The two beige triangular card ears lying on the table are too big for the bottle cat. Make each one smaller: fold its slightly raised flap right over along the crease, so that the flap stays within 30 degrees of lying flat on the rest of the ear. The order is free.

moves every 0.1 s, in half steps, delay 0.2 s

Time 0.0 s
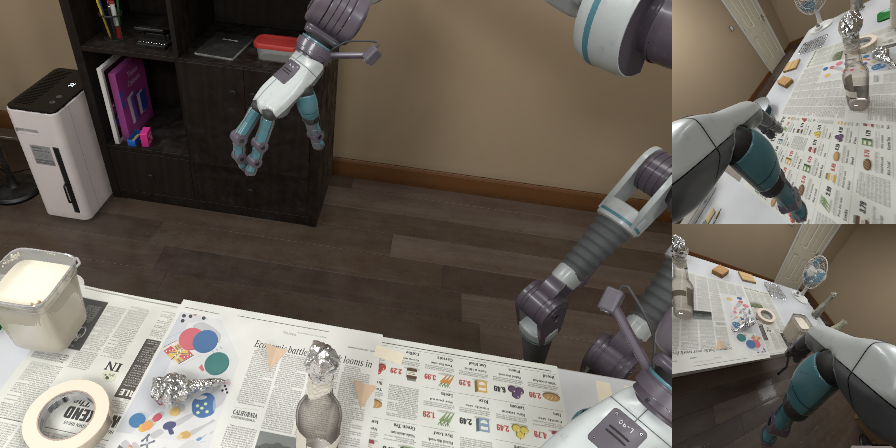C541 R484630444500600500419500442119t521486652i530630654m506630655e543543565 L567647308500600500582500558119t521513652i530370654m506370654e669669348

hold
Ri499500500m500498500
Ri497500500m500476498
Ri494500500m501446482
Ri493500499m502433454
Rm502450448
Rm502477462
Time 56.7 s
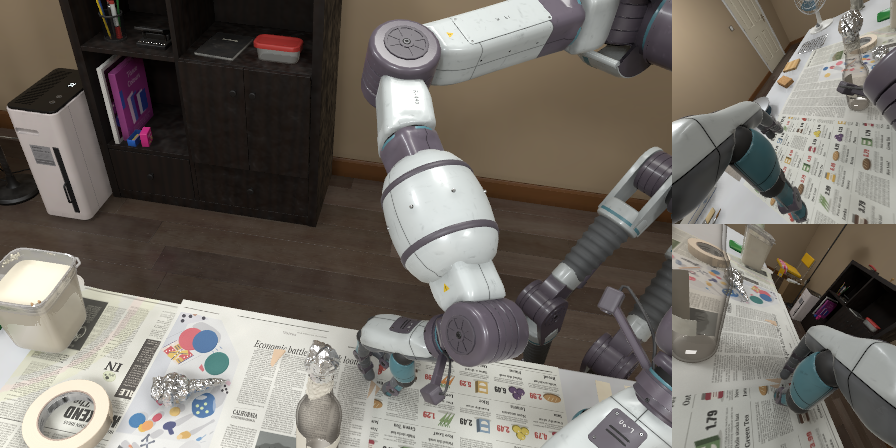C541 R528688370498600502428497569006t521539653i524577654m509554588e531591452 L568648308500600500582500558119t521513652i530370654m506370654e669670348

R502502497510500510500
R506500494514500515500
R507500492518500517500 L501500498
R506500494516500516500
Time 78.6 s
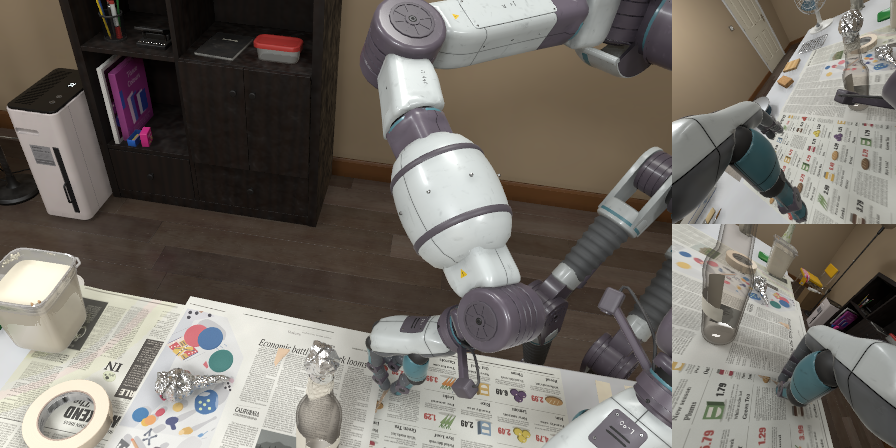C541 R532685366501600499416502554000t522549653i525567655m509554593e531582451 L568648308500600500582500558119t521513652i530370654m506370654e669670348

R507510495t500506498i500494498m500499496e503500495
R505506496i501495498e503498495
Rm500500496e501500498
Rt501505499m500500496
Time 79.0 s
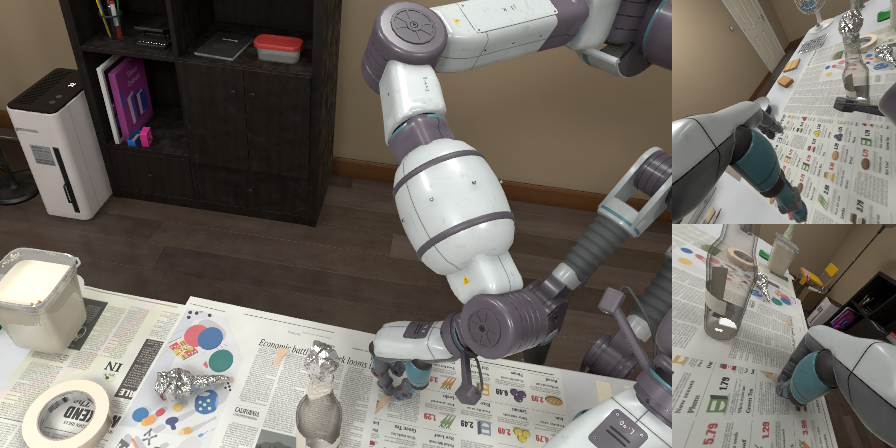C541 R534688365501600499416502554000t521549653i525566655m509554590e531583449 L568648308500600500582500558119t521513652i530370654m506370654e669670348

R500498500m500500496
R500490500m500500496
R500484500m500500496
hold
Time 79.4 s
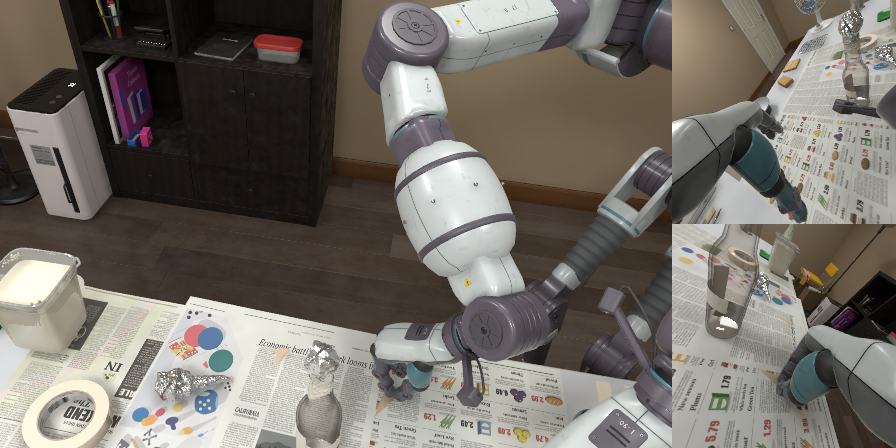C541 R534688365501600499416502554000t521550653i525566654m509554586e531583449 L568648308500600500582500558119t521513652i530370654m506370654e669670348

R500496500t500502499i500497499m500501498
Rm500501501
Rm500501502
R500498500t500502500i500498500
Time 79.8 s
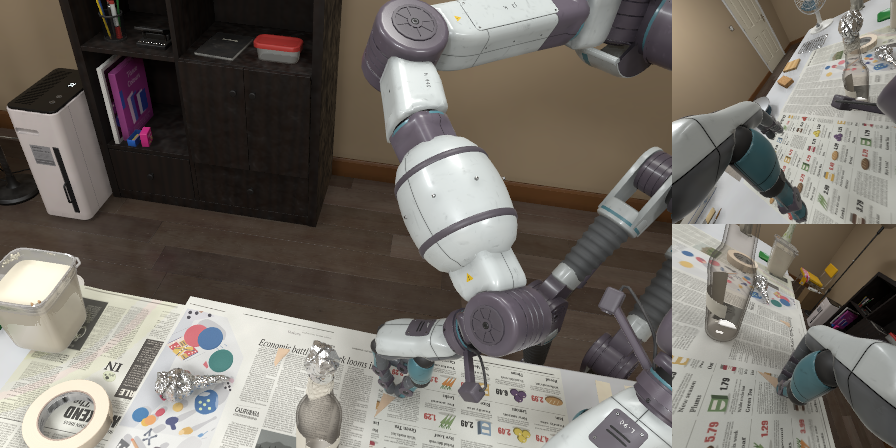C541 R534685365501600499416501554000t521550653i525566655m509554582e531582450 L568648308500600500582500558119t521513652i530370654m506370654e669670348

R499478502t500495501i499505501m500500503
R497456505t500482501i498518501m500499506e493468512
R489438515t501478501i497525500m500500507e489454524
R481428526t500478500i497522499m500500507e485454535
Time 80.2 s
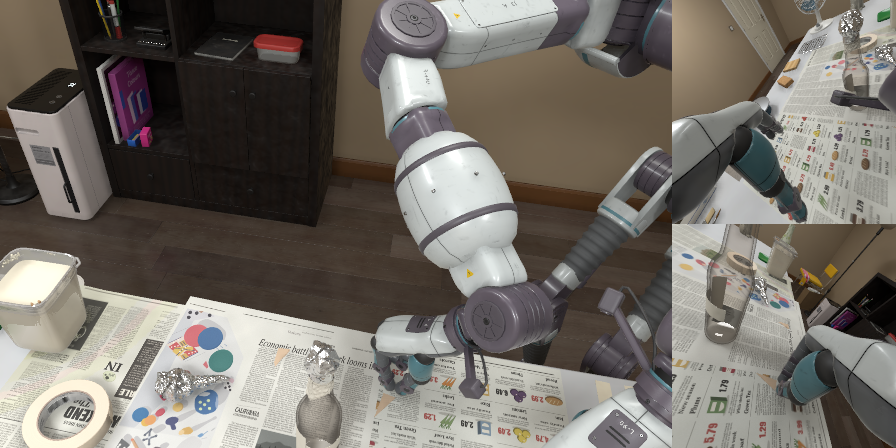C541 R534682365501600499416502554000t521548653i524568655m509555585e531581450 L568648308500600500582500558119t521513652i530370654m506370654e669670348

R472426537501500498500m500500503e480452551
R469436542m500500502e482458552
R471448534i500501500e486468545
R481466526e491478532
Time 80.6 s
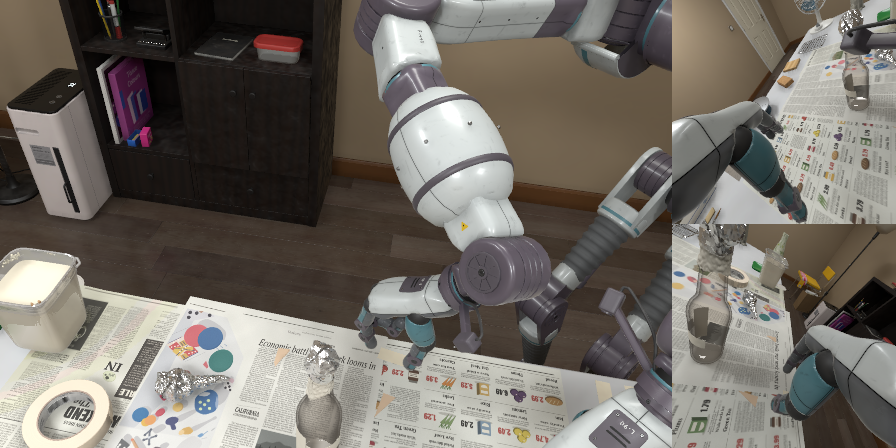C541 R529667372501600499416502554029t521524654i522593655m509554592e528571458 L568648308500600500582500558119t521513652i530370654m506370654e669670348

R489484515
hold
R500500500
hold
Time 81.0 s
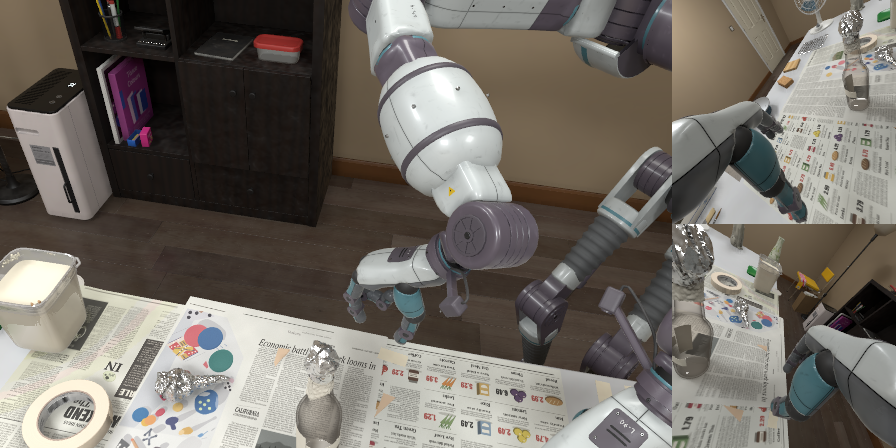C541 R526660376502600499416502554031t521523654i522593655m509554593e525565466 L568648308500600500582500558119t521513652i530370654m506370654e669670348

hold
hold
hold
hold
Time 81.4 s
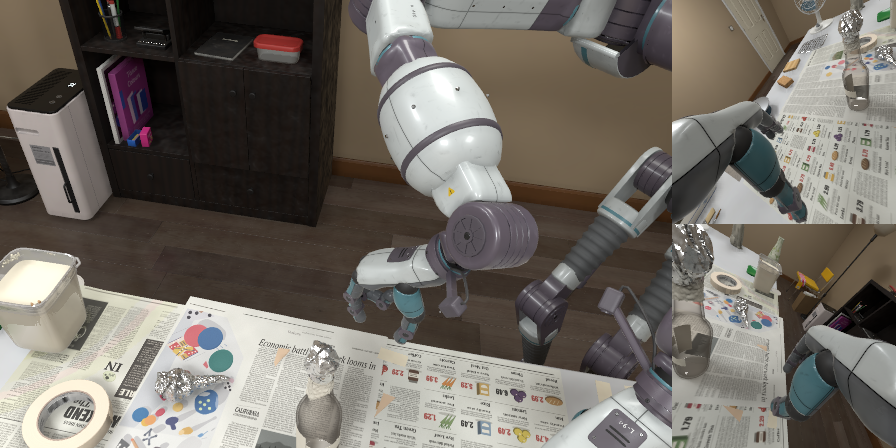C541 R526660376502600499416502554031t521523654i522593655m509554593e525565466 L568648308500600500582500558119t521513652i530370654m506370654e669670348

hold
hold
hold
hold
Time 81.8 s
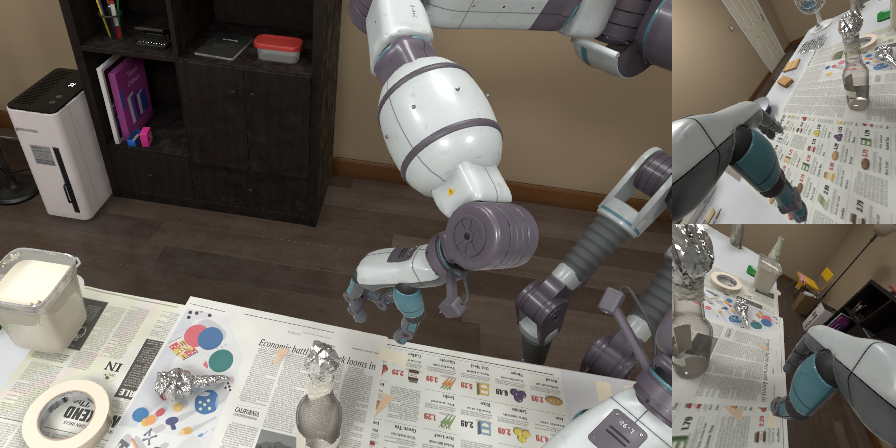C541 R526660376502600499416502554031t521523654i522593655m509554593e525565466 L568648308500600500582500558119t521513652i530370654m506370654e669670348

done
